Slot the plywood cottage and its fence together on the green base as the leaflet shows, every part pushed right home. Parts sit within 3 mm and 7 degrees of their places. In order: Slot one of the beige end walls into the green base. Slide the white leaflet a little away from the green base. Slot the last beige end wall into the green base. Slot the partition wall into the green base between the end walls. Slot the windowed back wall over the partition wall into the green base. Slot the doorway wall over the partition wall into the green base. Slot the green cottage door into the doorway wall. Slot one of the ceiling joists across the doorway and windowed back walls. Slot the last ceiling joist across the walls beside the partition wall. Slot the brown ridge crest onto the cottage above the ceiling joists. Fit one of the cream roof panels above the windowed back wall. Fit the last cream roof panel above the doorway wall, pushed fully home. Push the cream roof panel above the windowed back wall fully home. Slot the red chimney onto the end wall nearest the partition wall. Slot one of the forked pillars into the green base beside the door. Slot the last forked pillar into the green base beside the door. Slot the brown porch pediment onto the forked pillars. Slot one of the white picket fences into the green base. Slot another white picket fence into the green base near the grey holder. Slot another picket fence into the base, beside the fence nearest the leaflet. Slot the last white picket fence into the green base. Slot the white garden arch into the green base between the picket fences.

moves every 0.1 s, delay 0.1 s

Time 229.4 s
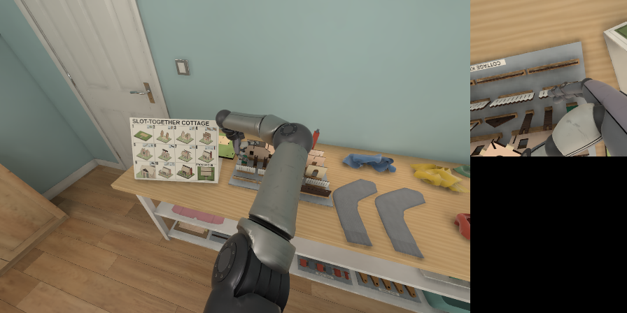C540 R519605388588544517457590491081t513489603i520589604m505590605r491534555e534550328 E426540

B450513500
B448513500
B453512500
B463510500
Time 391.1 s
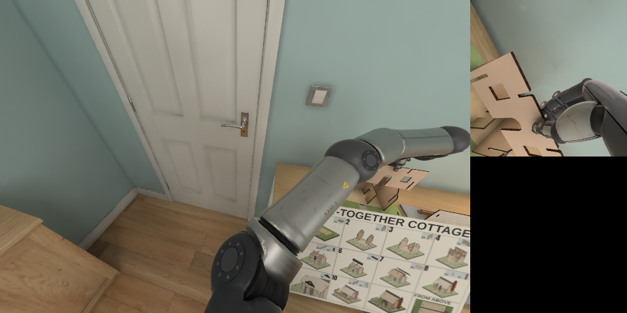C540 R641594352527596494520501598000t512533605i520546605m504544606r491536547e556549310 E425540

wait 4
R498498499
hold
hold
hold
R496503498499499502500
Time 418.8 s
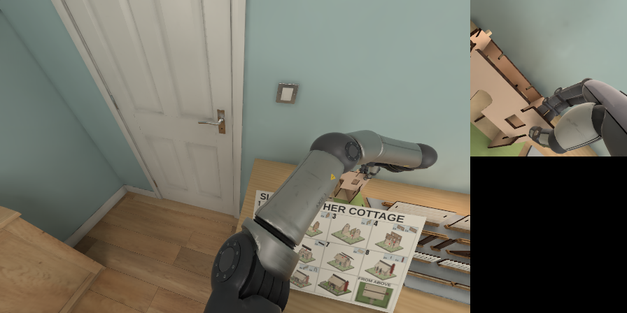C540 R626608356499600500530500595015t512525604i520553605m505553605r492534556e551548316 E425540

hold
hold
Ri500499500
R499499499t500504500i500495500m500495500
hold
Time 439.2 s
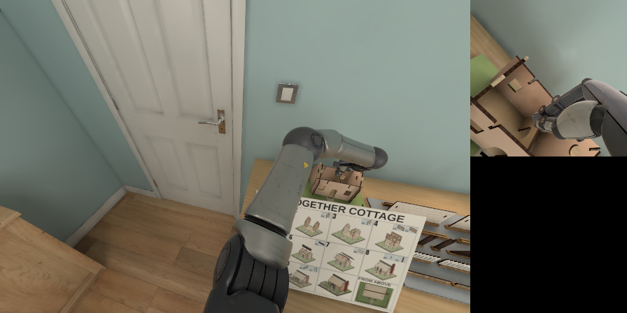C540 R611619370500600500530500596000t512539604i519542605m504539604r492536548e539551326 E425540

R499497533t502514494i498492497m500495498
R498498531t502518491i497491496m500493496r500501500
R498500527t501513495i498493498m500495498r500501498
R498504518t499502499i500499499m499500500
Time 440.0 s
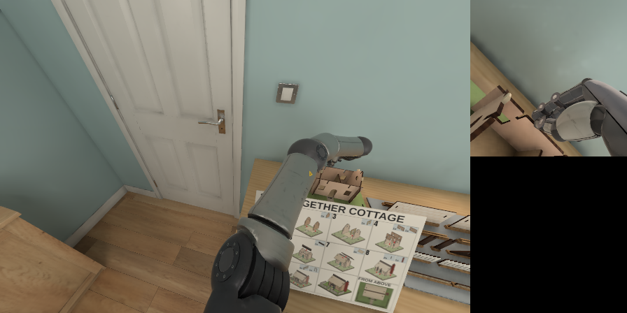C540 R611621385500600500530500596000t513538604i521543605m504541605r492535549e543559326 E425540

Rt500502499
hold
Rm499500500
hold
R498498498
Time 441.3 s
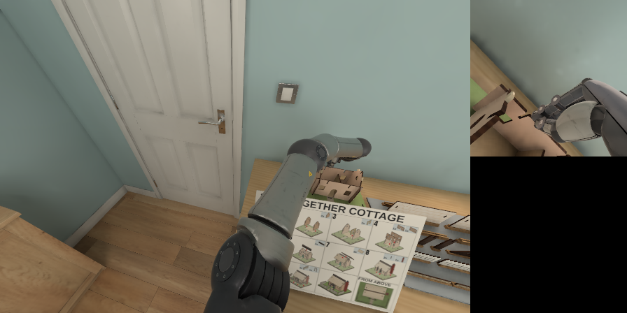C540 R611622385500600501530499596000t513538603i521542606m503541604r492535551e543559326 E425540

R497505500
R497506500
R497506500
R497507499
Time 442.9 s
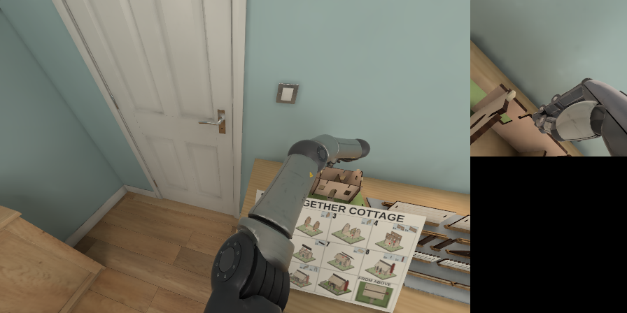C540 R611623385501600501530499595000t514540603i520541605m505536602r492536548e544560326 E425540

R499498501
R498492501i494486493
R499483501m500497498
R498475499t500496502i499500500m501507505r500500502
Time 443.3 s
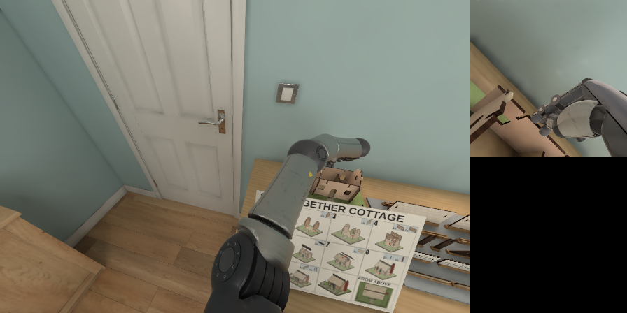C540 R611622385501600501530499595000t513546601i520539604m504533600r492536547e544560326 E425540

R499466497500503499500t502508497i498495498m500501502r500499502
R499461495499508497500t502508496m500501501
R499460493498513495500t501502499i498496498m500504502r500499502
R498462491497518493500t500492502i499501500m501508504r500499503
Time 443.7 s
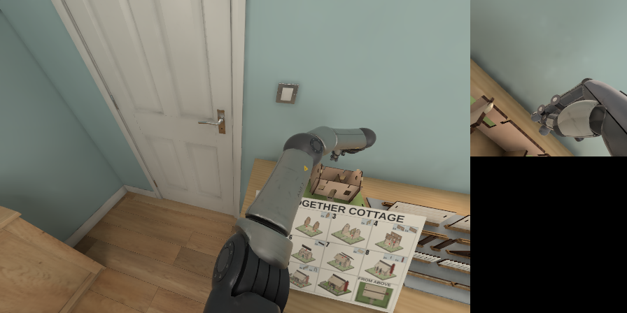C540 R611610385503600500535499594000t513545602i521540605m504534601r492535549e540556327 E425540

R498467489496520493500r500499504
R498472487495521493500t501507496i498494498m500501501r500501499
R497477486495522493500t500506497i498494498m500502502r500500498
R496480485494522493500t499498500i500498499m500505503
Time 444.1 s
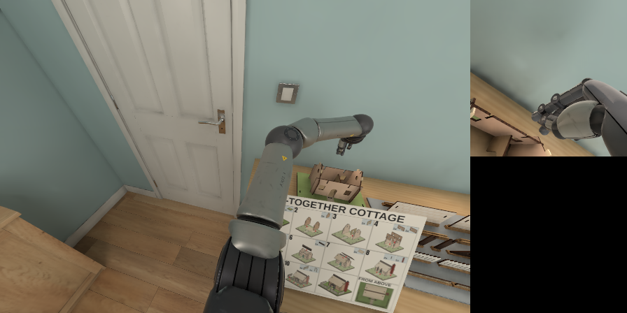C540 R611600381510599494556499583000t513544601i521541605m504534601r492535551e529553331 E425540

R494483485494522493500t498494501i500501500m500507504r500501498
R492486484494521493500r500500501
R491488483493521494500t498496501i500501500m500507505r500500502
R490491483493522494500t498497501m500506505
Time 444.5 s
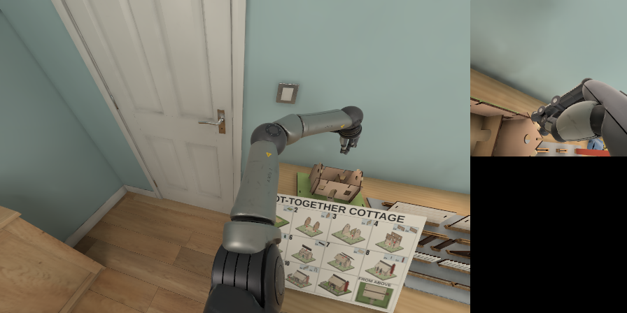C540 R610594376515598484575499566000t513543601i521541605m504533600r492535549e520553334 E425540

R489493482492522495500
R488495482492522495500t498498500i501501500m499507504e486511506
R486496481492521496500t497497500m499508504
R486498481492520497500m499508505
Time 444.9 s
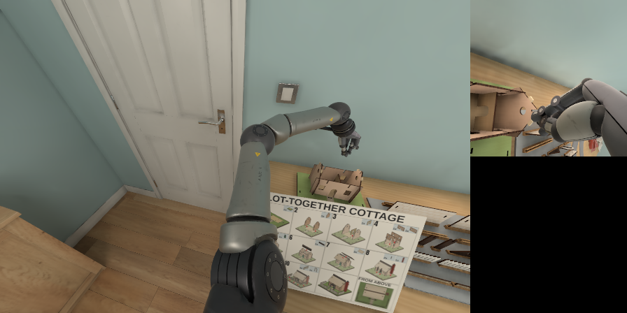C540 R606592369515594471590499544000t513542601i521540605m504532600r492535551e514555336 E425540

R487499484494517498500i501502501e492502501
hold
R496499495t497497500i502502501m498508505
hold
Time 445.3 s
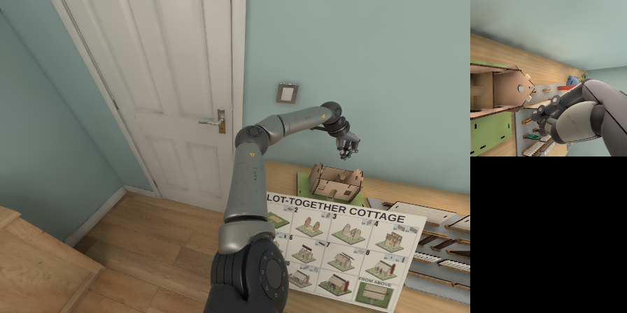C540 R603592364511592463596499528000t513542601i522541605m504533600r492535551e510556337 E425540

hold
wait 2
Rm499506504
R499500499
hold
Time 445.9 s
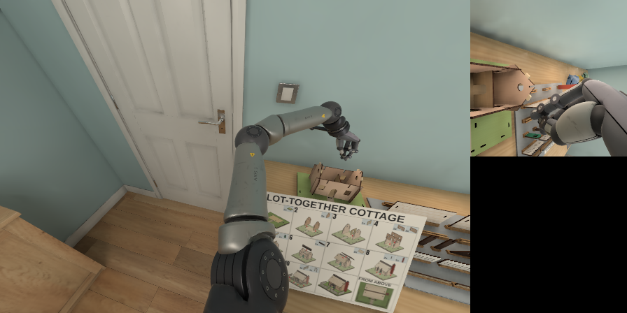C540 R603592364511592462596499527000t513542600i523542605m503536603r492535551e510556337 E425540

hold
Ri499500500
hold
R499499500
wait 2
Re502492498
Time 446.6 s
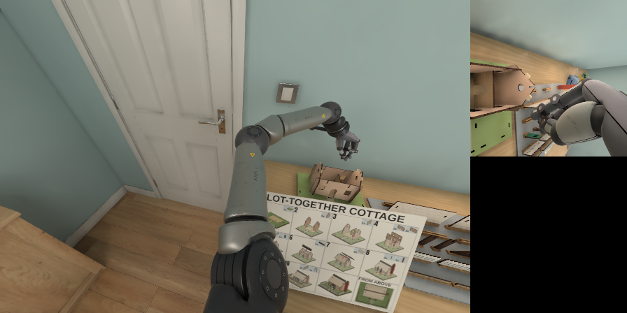C540 R603592365511592462596499528000t513543600i522542605m503536603r492535551e510556337 E425540

Re504482495
Re505474491
R499499498e508471489
Re510472488
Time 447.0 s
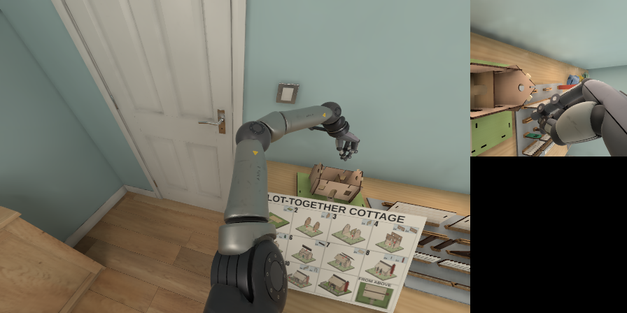C540 R603592365511592462596500527000t513543600i522542605m503536604r492535551e511551335 E425540

Re512474487
Re514475486
Re515478486
Re517479485
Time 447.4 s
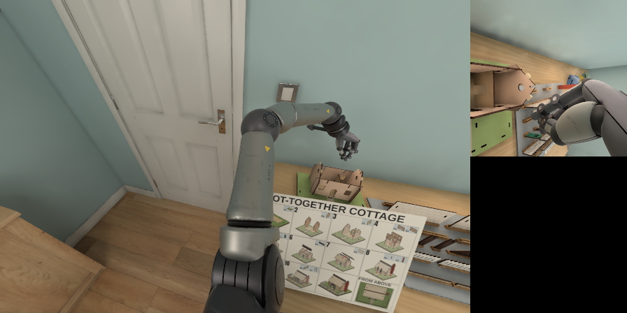C540 R603592364511592463596500527000t513542600i522542605m503536604r492535551e514541330 E425540

Re519481484
Re521482483
Re522485483
Re523487483
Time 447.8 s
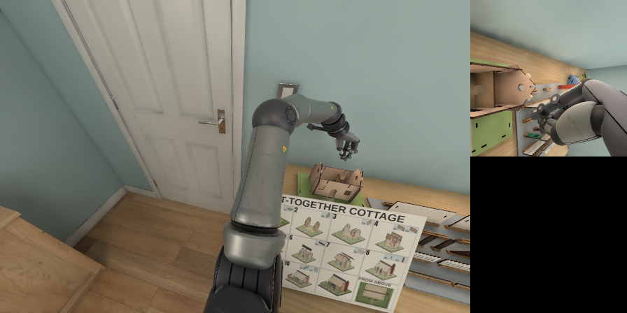C540 R603592365511592463596500527000t513542600i522542605m503536604r492535551e520534325 E425540

Re522490484
hold
Ri499499500
Rm500503501
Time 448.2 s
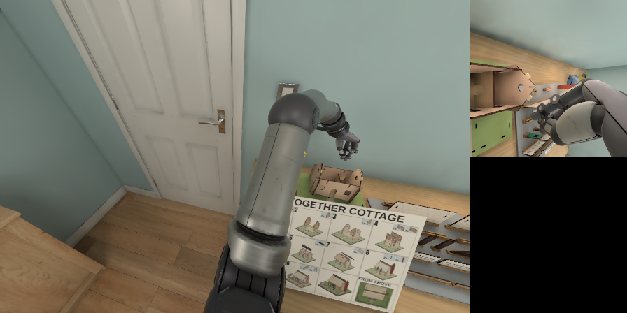C540 R603592365511592463596500527000t513542600i522542605m503536604r492535551e527530319 E425540

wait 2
Rt497499501i500499500
Rt497498501i501502501m499502501
Rt496487504i502513503m499498496
Rt495467505i501530503m499493481r500500501
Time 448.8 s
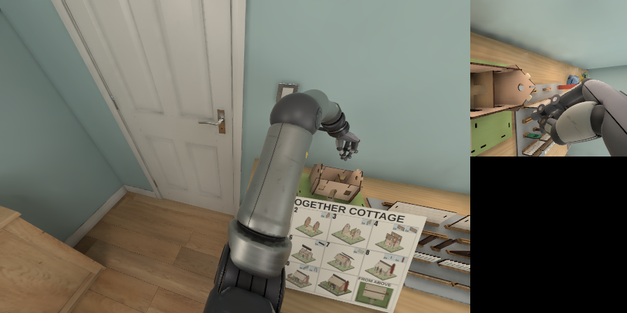C540 R603592364511592463596499527000t513543600i522542606m504537603r492535551e527530319 E425540

Rt496457504i496540500m500496467r500499503
Rt496457501i493532498m500501467r500499504
Rt499471498i493521496m499506477
Rt502485498i496511497r500500502
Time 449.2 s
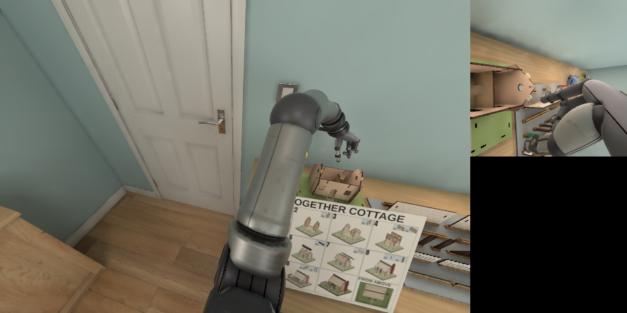C540 R603592364511592462596499527036t509506605i520578607m504531572r492534553e527530319 E425540

Rt502491498i496507497m501503497
Rm501501499
hold
Rt501499500
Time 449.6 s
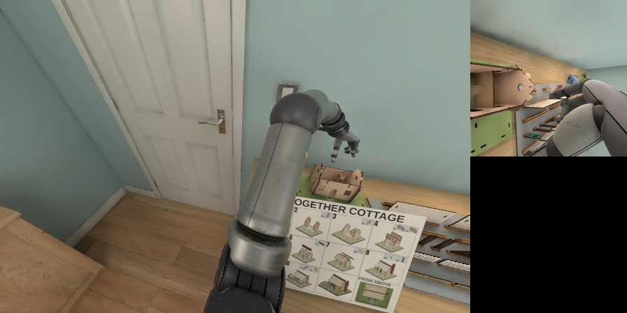C540 R603592364511592462596499527060t511490603i515589604m504537563r492534555e527530319 E425540

Ri499500500
R499496499
R499490499t501501501m501500500e502492500
R499481499e502483500
R498473499e502476500
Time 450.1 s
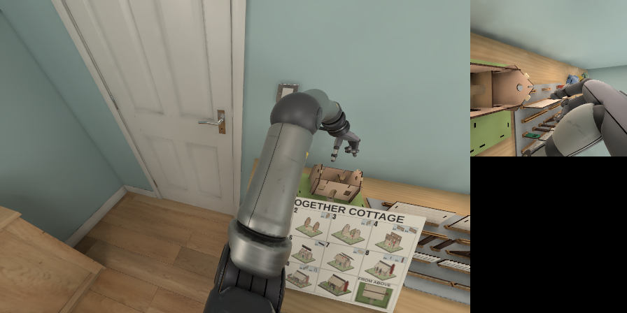C540 R603592364511592462596499527062t512489603i513589603m505537563r492534555e527530319 E425540

R498472499e501476501
R498475499e501478502
R499484500e501484502
hold
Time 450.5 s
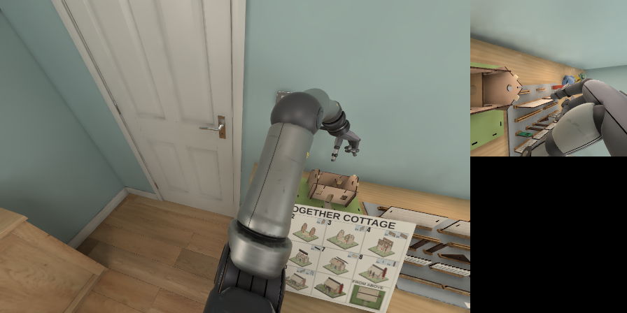C540 R603591365511592463596499527061t513490603i513589603m506537563r492534555e528530319 E425540

R499498499
hold
hold
hold
hold
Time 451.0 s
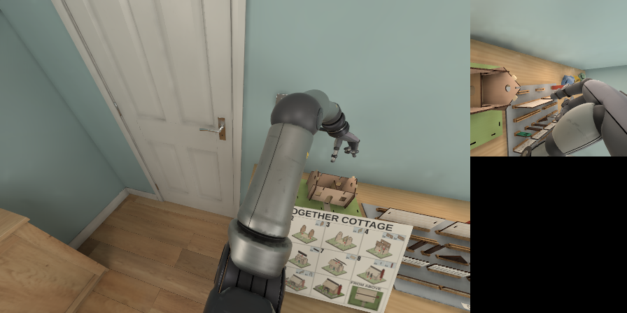C540 R603593364511592463596499527061t513490603i513589603m506537563r492534555e528530319 E425540

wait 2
B497500500
B489500500
B478500500
B467500500
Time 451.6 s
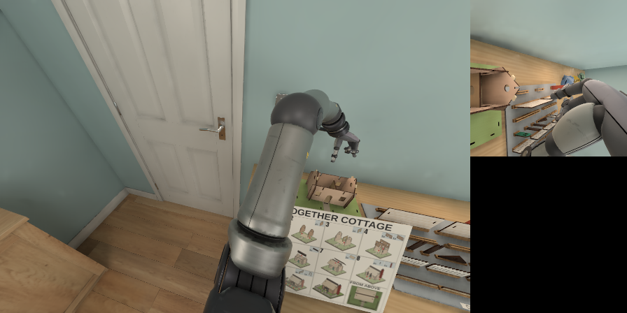C540 R603592364512592462596499527061t513490603i513589603m506537563r492534555e529529318 E425540

B458500500
B450500500
B443500499
B438500499
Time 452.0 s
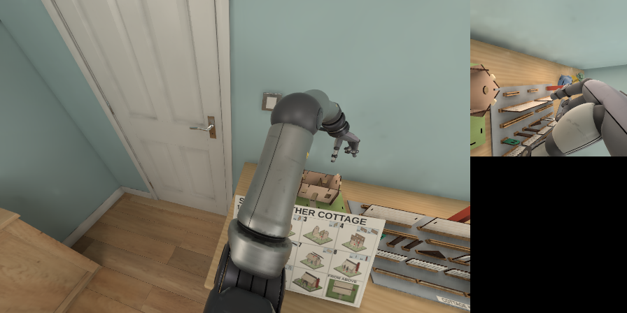C540 R603592364511592462596499527061t513490603i513589604m506537563r492534555e528529319 E425540

B435500500
B433500500
B433500499
B436500499
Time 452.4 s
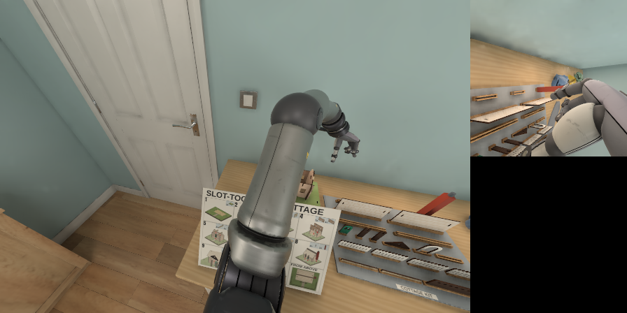C540 R603592364511592462596499527061t513490603i513589604m506537563r492534555e528530319 E425540

B440500500
B446500500
B453500500
B461500500
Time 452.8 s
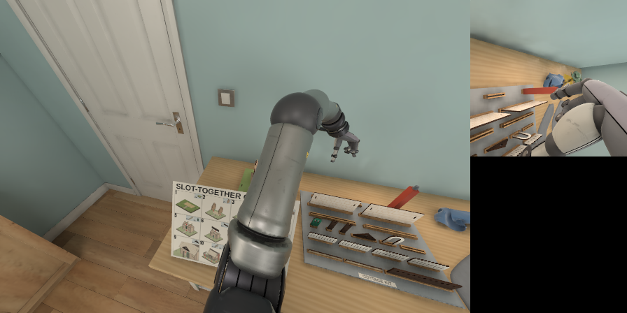C540 R602593365511592463596500527061t513490603i513589604m506537563r492534555e527530319 E425540

B471500500
B481500499
hold
hold
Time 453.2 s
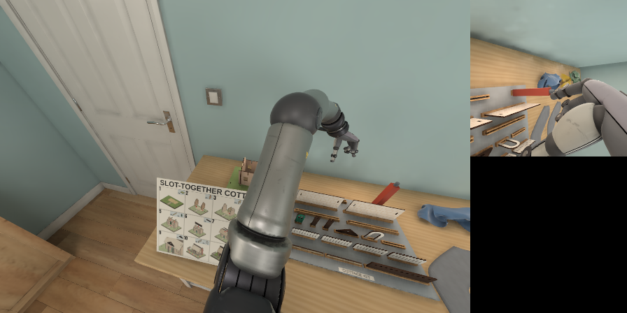C540 R602593365511592463596500527061t513490603i513589604m506537563r492534555e526529319 E425540

hold
hold
hold
hold
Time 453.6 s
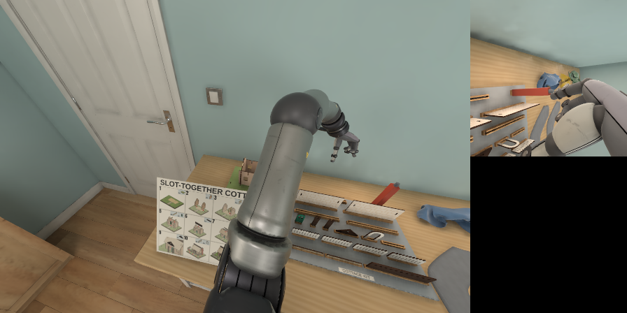C540 R603592364511592462596499527061t513490603i513589603m506537563r492534555e528529319 E425540

hold
hold
hold
hold
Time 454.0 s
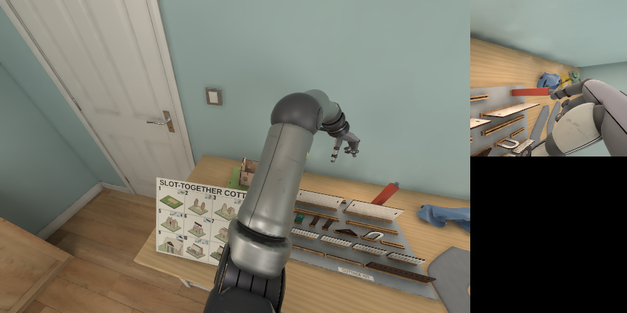C540 R603592365511592463596499527061t513490603i513589603m506537563r492534555e528530319 E425540

hold
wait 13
R494500495498505499500t500506501i499487502
R489501490496510499500t500511501i499482502
R483503484494515499500t500511501i500483501
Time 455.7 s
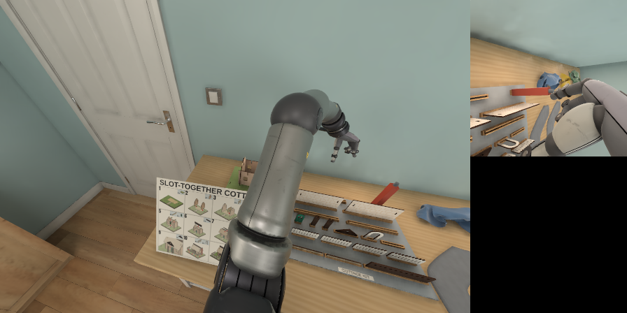C540 R602592364511592462596499526059t513491604i513587604m506537563r492534555e527530319 E425540

R479506481493518499500t500512500i500488500
R475509478492520499500t500511500i500496500
R472513476491521500500t500512500i500495500
R469518473491521501500t500507500i501492499m500500499
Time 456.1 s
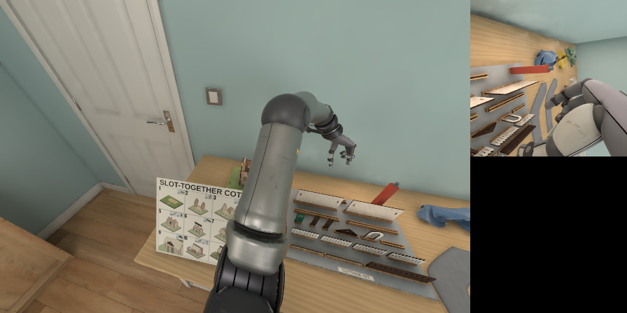C540 R596594358504588453600499507035t513505605i513569605m506537563r492534555e523531322 E425540

R466524471492521501500t500501500i500497500
R463531470493519501500t500501500i500497500
R461537470494515501500t501512498i501489498m500500498r500500498
R462543473496510501500t500502500i500501500m500500501r500500501
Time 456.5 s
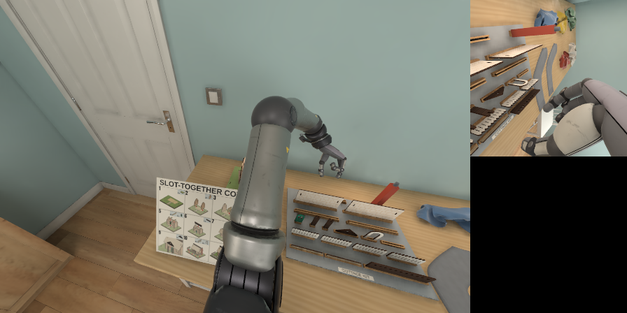C540 R585602349491584446598500482027t513511605i513564605m506537562r492534555e518533325 E425540

R465547476r500500501
R471549481i499508501r500500501
R477548485
R484545489
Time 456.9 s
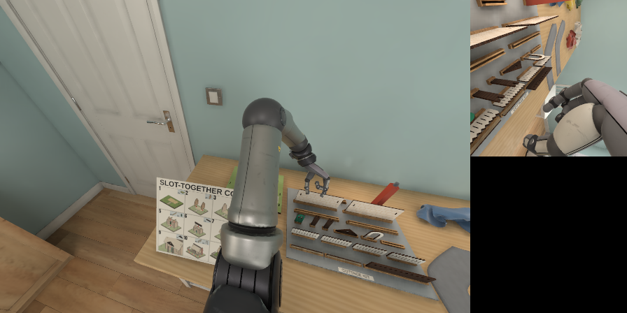C540 R573618340485581444597500474024t513514605i513564605m506537563r492534556e514535327 E425540

R489541493
R493535495
R496529497
R498522498
